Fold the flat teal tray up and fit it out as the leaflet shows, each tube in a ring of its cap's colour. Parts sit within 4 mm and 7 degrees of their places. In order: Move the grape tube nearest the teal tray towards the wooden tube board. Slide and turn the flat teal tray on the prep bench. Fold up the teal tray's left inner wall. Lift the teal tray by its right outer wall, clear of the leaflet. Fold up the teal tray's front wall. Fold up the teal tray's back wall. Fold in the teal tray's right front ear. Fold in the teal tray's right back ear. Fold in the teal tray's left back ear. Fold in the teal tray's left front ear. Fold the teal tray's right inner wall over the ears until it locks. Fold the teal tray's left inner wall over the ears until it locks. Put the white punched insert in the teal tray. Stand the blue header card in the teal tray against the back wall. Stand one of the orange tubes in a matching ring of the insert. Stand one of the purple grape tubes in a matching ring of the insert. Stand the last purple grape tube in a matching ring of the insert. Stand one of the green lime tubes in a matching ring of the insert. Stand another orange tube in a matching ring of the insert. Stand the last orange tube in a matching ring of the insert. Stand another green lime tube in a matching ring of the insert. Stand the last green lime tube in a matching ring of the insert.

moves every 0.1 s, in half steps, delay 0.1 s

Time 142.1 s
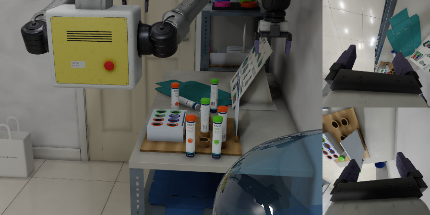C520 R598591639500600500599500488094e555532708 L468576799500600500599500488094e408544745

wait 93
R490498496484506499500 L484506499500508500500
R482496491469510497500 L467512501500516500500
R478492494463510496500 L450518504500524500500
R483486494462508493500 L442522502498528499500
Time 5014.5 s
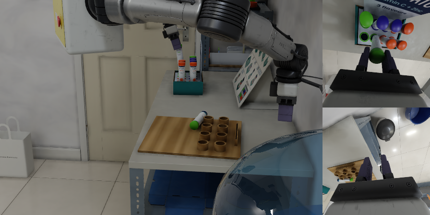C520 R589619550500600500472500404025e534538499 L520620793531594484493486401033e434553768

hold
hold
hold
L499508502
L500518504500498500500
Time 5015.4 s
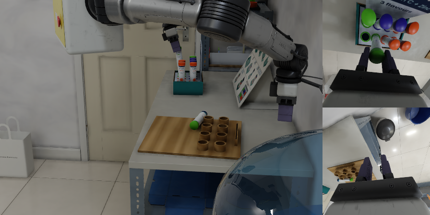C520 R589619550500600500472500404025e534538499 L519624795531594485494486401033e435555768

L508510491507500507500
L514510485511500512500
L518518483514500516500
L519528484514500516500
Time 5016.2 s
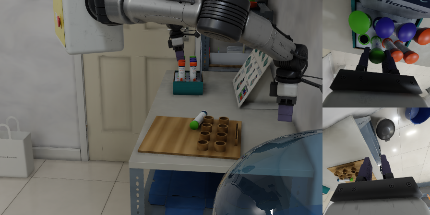C520 R589619550500600500472500404025e534538499 L523635790518598497495498400033e444559766

L500510500
hold
hold
hold
hold
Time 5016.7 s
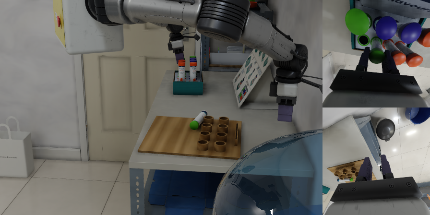C520 R589619550500600500472500404025e534538499 L523636790518598497495498400033e444560766

hold
hold
L500500500499500502510
L500500500499500502506
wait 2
L500490500
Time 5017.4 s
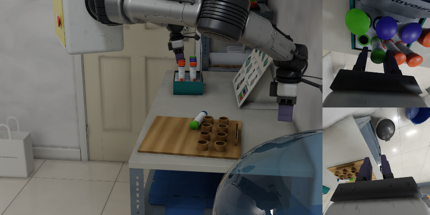C520 R589619550500600500472500404025e534538499 L523636790517598497495498400043e445560765

L500470500
L497452501e481472507
L488442500e475466510
L486452482500508500500
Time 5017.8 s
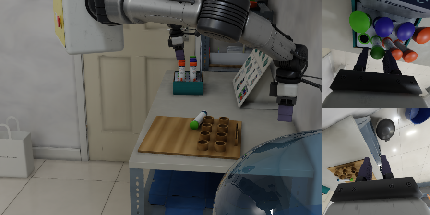C520 R589619550500600500472500404025e534538499 L523629790517598497495498400039e441555767

L491476450502520501500
L501498423503530502503
L507506413503534502500
L509508409502536501504
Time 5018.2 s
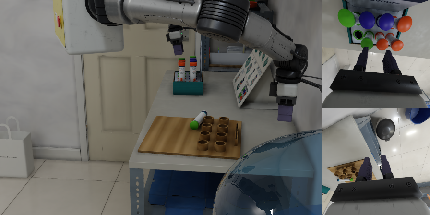C520 R589619550500600500472500404025e534538499 L522624778516599496479500402039e438553768

L509508406502536501500
L509510406503536502505
L509510406503536502500e523500498
L507508408503538502500e528502496
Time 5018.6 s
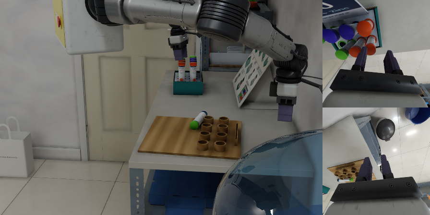C520 R589619550500600500472500404025e534538499 L523626758514599495453502412044e441554767

L509506409503538502500
L507510408502536504504
L509510406503536502500
L509508406503536502500
